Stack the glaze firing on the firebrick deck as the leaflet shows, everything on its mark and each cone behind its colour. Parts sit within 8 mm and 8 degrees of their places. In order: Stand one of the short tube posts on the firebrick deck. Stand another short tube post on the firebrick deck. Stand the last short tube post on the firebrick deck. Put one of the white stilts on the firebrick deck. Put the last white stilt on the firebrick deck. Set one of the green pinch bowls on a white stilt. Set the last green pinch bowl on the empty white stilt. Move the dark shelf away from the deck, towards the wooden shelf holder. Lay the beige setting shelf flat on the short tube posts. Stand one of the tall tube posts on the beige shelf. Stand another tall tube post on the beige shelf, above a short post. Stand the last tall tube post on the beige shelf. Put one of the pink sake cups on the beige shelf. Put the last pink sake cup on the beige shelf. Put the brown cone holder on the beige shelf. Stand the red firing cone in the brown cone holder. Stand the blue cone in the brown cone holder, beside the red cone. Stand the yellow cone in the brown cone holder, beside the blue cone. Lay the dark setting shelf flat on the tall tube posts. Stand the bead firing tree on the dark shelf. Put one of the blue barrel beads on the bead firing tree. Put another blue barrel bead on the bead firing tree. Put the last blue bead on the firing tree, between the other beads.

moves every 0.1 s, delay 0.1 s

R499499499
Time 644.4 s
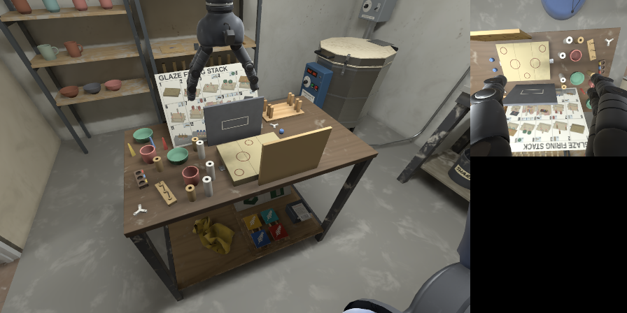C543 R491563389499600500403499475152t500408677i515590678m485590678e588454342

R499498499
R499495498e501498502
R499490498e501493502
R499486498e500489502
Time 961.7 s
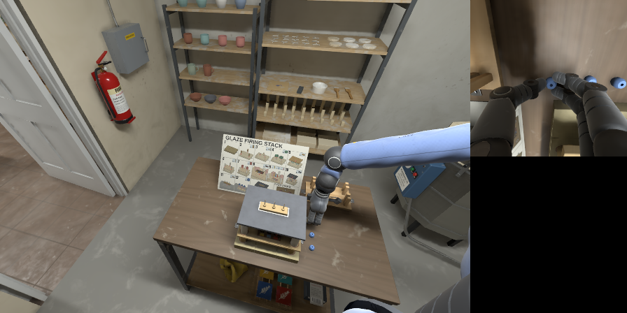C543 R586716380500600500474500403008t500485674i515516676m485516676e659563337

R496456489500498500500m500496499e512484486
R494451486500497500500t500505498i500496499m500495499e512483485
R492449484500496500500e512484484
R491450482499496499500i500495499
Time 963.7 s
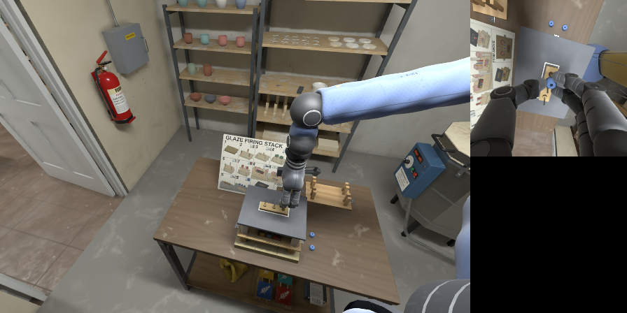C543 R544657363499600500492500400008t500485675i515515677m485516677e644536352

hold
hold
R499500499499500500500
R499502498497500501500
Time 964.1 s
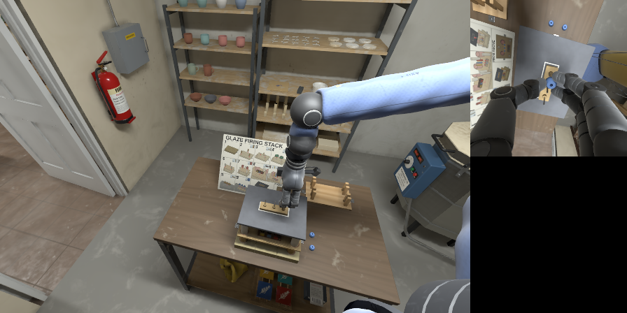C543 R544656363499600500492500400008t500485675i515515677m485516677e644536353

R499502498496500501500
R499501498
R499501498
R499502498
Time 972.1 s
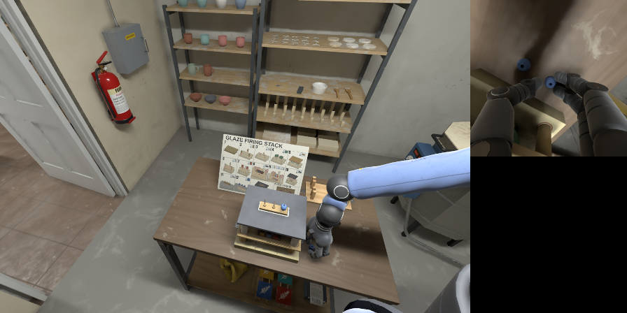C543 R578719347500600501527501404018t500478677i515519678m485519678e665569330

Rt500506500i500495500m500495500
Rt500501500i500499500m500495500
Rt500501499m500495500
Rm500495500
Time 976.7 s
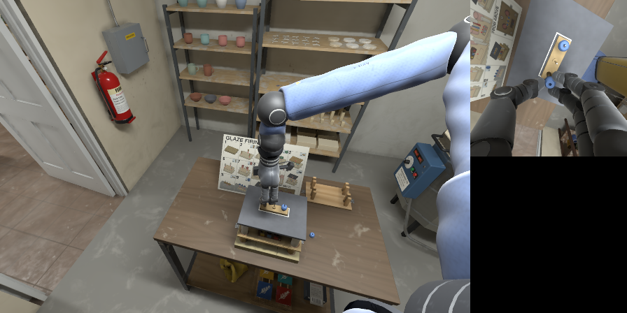C543 R526658366502600498509498400007t500483676i515515678m485510677e621530367

R499503499
R499504499
R499504498
R499504498
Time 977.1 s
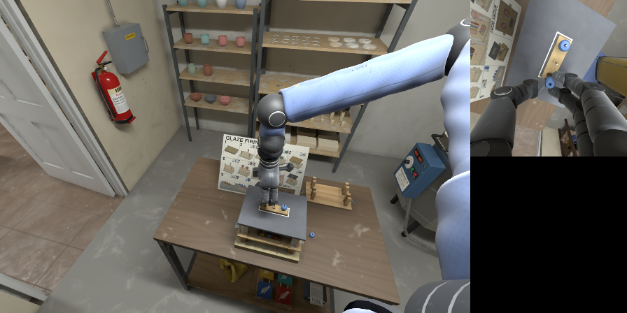C543 R526660366502600498509498400007t500483676i515515678m485510677e621531368

R499505499
R499505499
R499504499
R499504498
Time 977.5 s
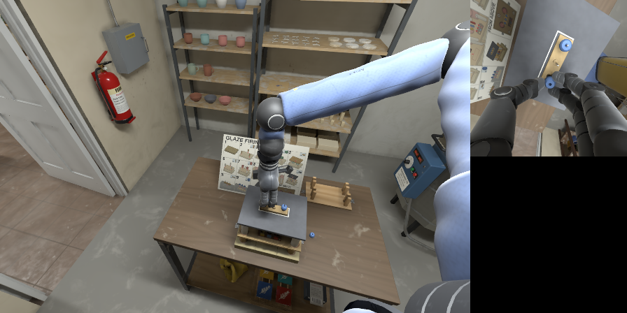C543 R526662366502600498509498400007t500483676i515515678m485510677e621533368

R499504498
R499504499
R499504499
R499503499
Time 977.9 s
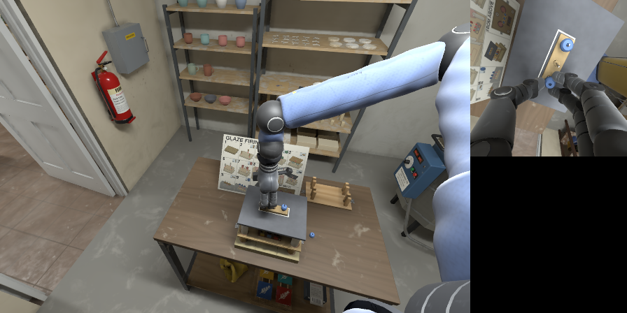C543 R526665366502600498509498400007t500483676i515515678m485510677e620535369

R499501498i500490496m500496499
R499500498
R499501498
R499501499
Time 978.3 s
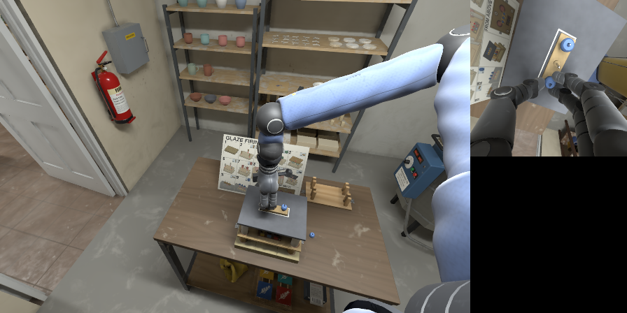C543 R526666366502600498509498400007t500483676i515515678m485510678e620536369

R499501499
R499501499
R499499499
R499498498
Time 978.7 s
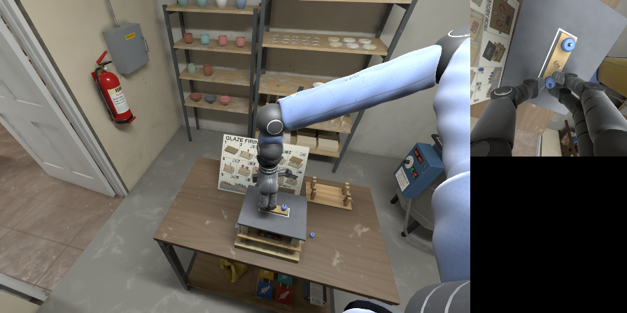C543 R526667366502600498509498400007t500483676i515515678m485510678e620536369

hold
hold
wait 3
Rt500504498i500496498m500498499
Rt500499500i500501500m500501500
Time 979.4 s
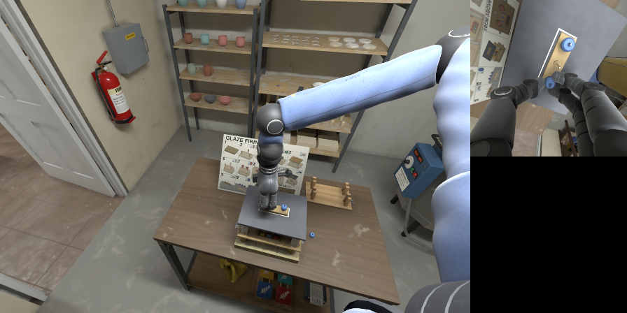C543 R526666366502600498509498400007t500483676i515515678m485510678e620536369

Rt500498500i500502500m500502500
Rt500497500i500503500m500503500
Rt500496500i500503500m500504500
Rt500496500i500504500m500509500
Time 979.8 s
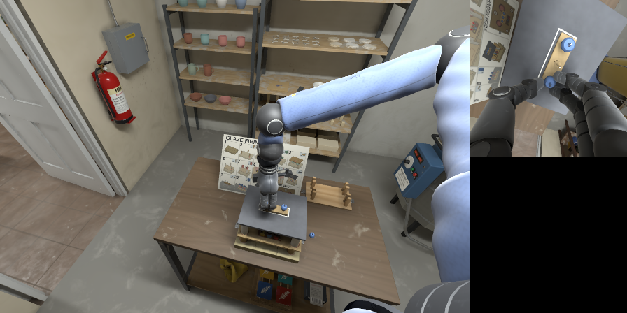C543 R526666366502600498509498400013t500480677i515518678m485512678e620536369

Rt500498500i500502500
Rt500501500
Rt500501500
hold
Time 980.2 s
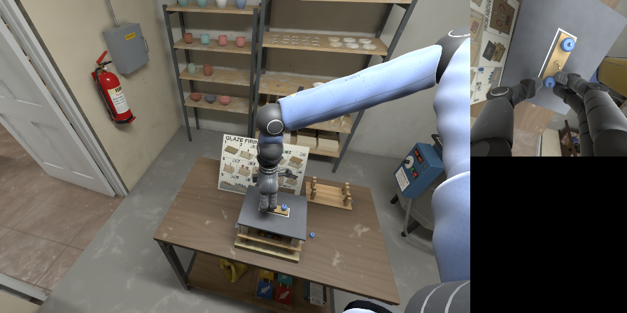C543 R526666366502600498509498400020t500478677i515521678m485520678e620536369

hold
R499488499t500497500i500503500m500503500
R501478498
R510474495
R523477492
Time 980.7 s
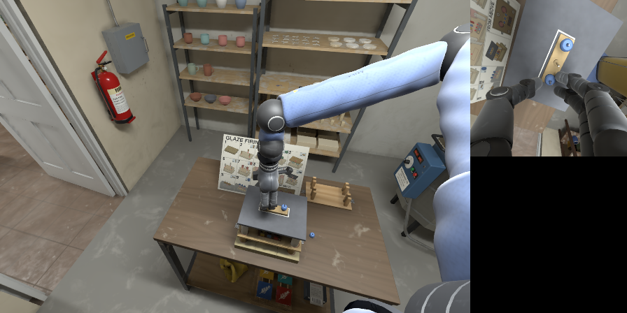C543 R527662366502600499509498400023t500476677i515522678m485522678e622534368

R537487490e542498472
R548500488500500500500e552506464
R553510489e553514460
R552515491500501500500e550518458
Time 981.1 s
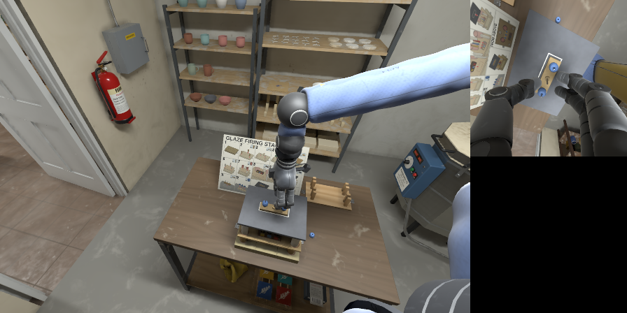C543 R541657362502600499509499400025t500475677i515523678m485523678e638533357

R550517493e549518456
R549518493
R547523493501500499500
R543529495501500500500
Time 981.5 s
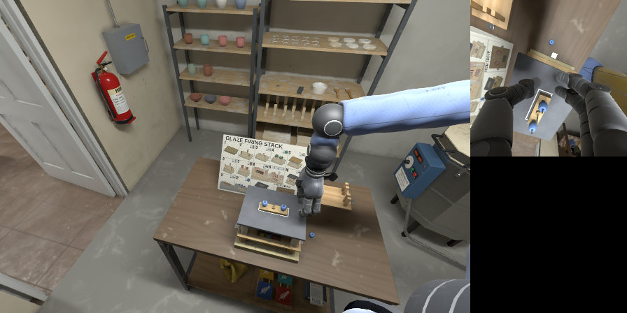C543 R563665360501600499508499400026t500475677i515523678m485523678e658541338

R533538498
R523546500501500500500e509517488
R514551503501499500500e502516498
R509551503e498516504
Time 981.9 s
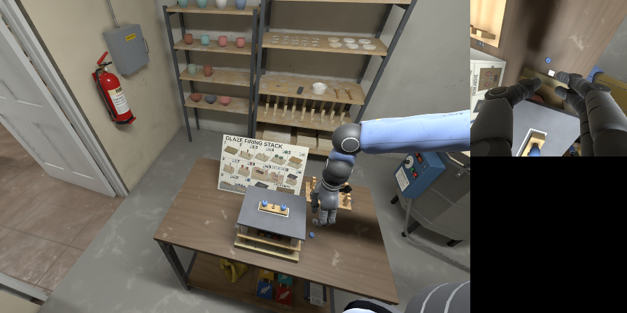C543 R578682360500600499508499400026t500475677i515524678m485523678e667549328

R506547502
R504539502
R502532500
R500522499501500501500e502517497
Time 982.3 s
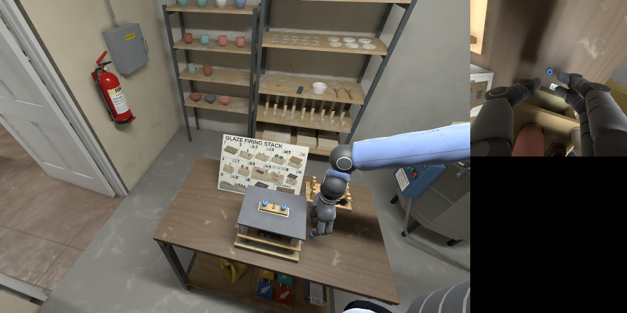C543 R582702361501600499509499400026t500475677i515524678m485523678e664555331

R499511499
hold
hold
hold
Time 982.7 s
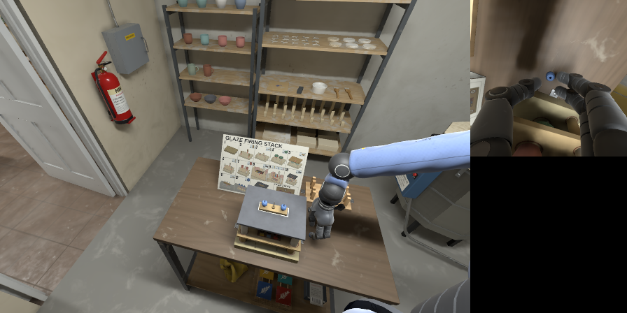C543 R582709361500600500509500400026t500475677i515524678m485523678e664560332

hold
R499499499
R499503498
R499510497e502513496
R498516497e502516497
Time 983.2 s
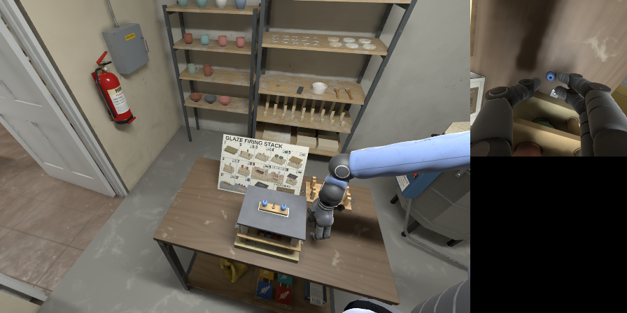C543 R582710361500600500509500400026t500475677i515524678m485523678e664560332

R499519497
R498516499501500500500
R499512499
R499506499
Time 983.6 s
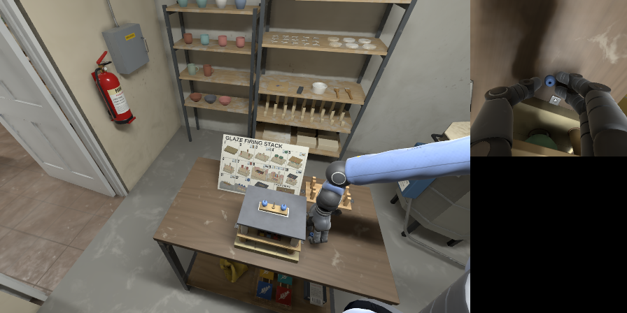C543 R582718361500600500509500400026t500475677i515524678m485523678e663566333

hold
hold
Rt500505500i500495500m500495500
hold
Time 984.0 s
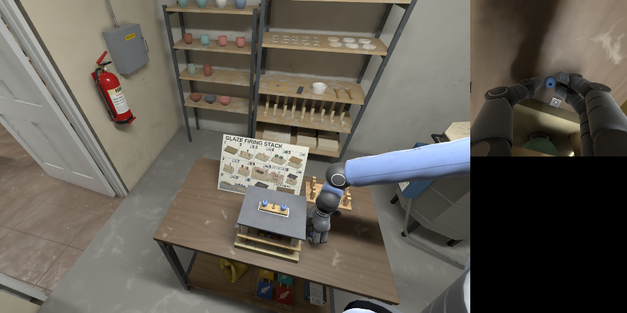C543 R582719361500600500509500400026t500475677i515523678m485523678e663567333

Ri500495500
Rt500505500i500495500m500495500
Rt500505500i500495500m500495500
Rt500505500i500495500
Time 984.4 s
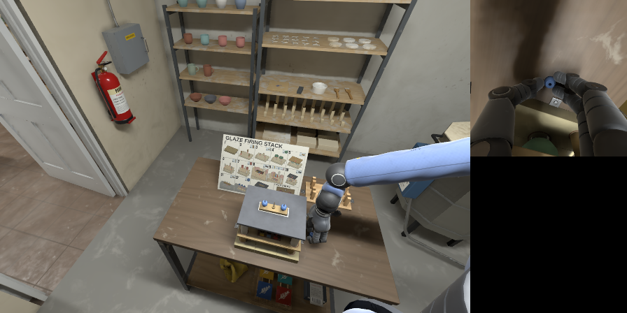C543 R582719361500600501509501400014t500481677i515518678m485517678e663567333

Rt500499500i500499500m500495500
Rt500499499m500495500
Ri500500499m500495500
Rm500495500
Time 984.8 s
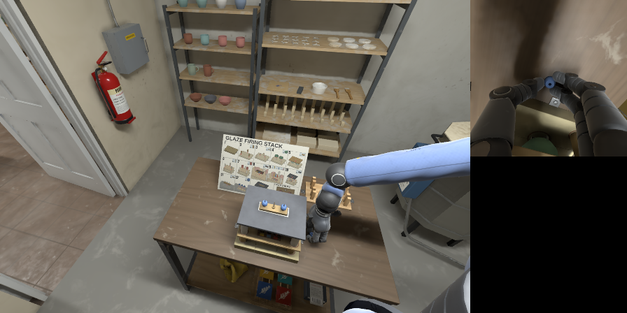C543 R582719361500600500509500400011t500481677i515516679m485512678e663567333

Ri500498500m500499500
Rt500505499i500495499m500497499
Rt500508497i500493497m500495497
Rt500510497i500492497m500493497
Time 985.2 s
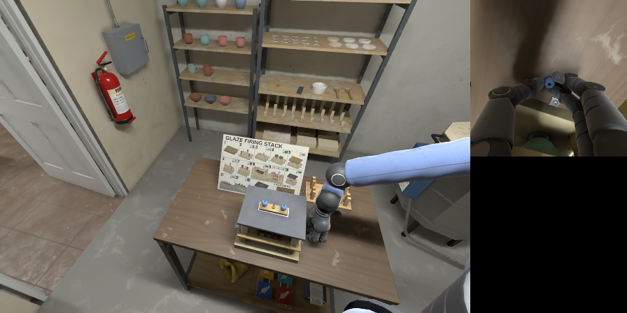C543 R582719361500600500509500400009t500481676i515515678m485510678e663567333

hold
Rt500509497
hold
Ri500492497
hold
R500495499
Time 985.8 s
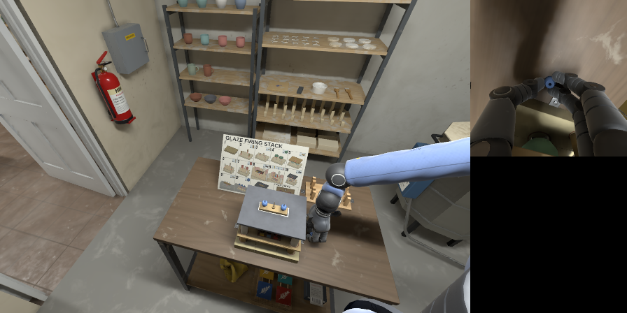C543 R582719361500600500509500400007t500482676i515515678m485509677e663567333

R500489499
R500479499
R500468497500501500500
R499457496500503500500
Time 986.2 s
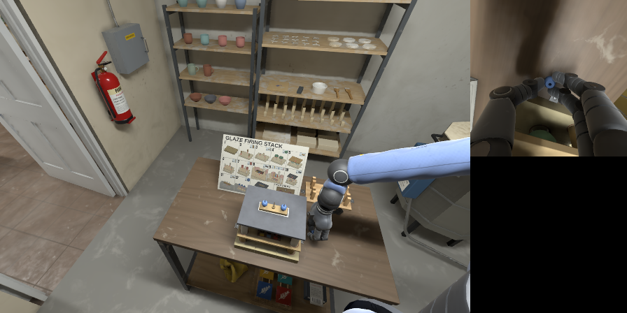C543 R582713360500600501509501400007t500482676i515515678m485509677e664565331

R497449496499505500500e510483486
R494444496499506500500e508481488
R491444496499506499500
R488444496499507499500
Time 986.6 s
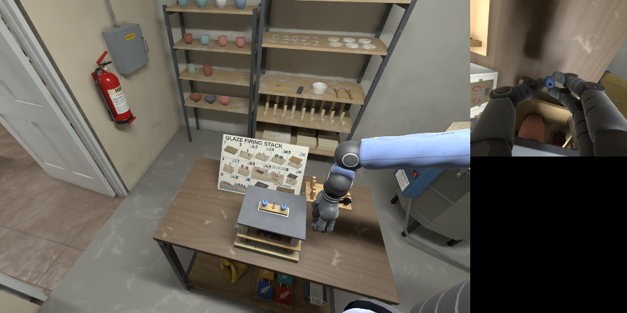C543 R581691359499600500502500400007t500482676i515515678m485509677e669558324

R484446497499507499500
R476450499499507499500
R465457502498507499500
R456464505498507500500e472482537
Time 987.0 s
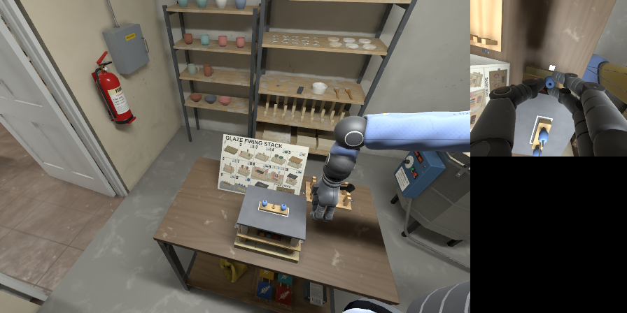C543 R572670358499600500492500400007t500482676i515515678m485509677e669552325

R452468506499506500500e467481540
R451471506499506499500e465482541
R449474506499507500500e462481540
R450480506499506500500e460474538
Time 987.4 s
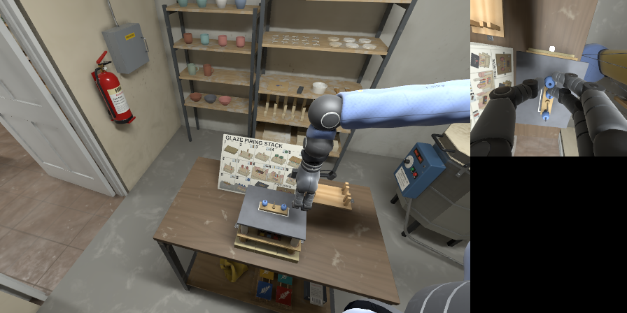C543 R553657361500600499482499402007t500482676i515515678m485509677e655544342

R455488506500505500500e459468533
R465498505500504500500e466475525
R480508502e483493513
R492511499500501501500e496505504
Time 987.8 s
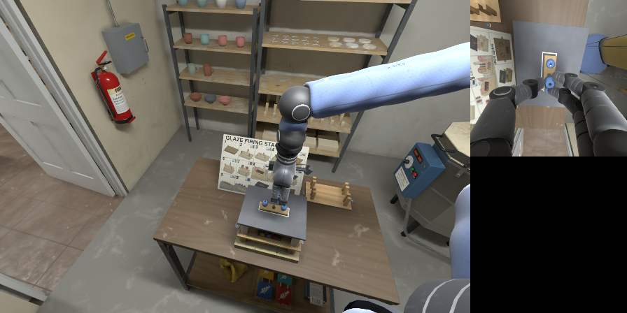C543 R537654364500600498475498403007t500482676i515515678m485509677e637532358

hold
hold
hold
hold
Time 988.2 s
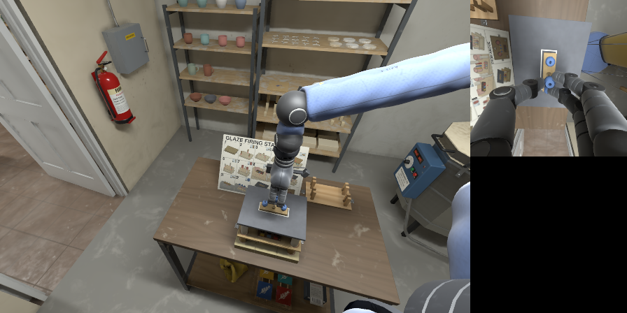C543 R536656364499600498474498403007t500482676i515515678m485509677e634532359

Rm500496499
R498499499
R498501499
R497503499
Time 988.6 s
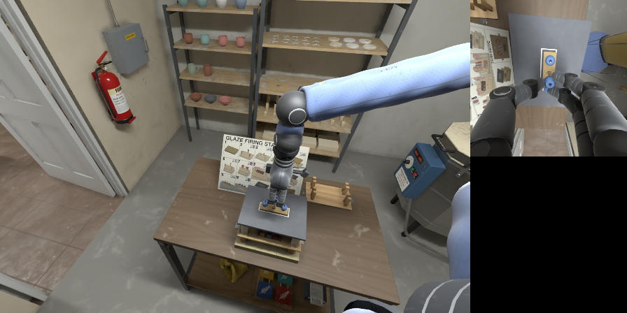C543 R535656364499600498474498403007t500483676i515515678m485510678e634532359

R497504499t500507497m500496498
R498503499t500505498i500494498m500497499
hold
R499501498
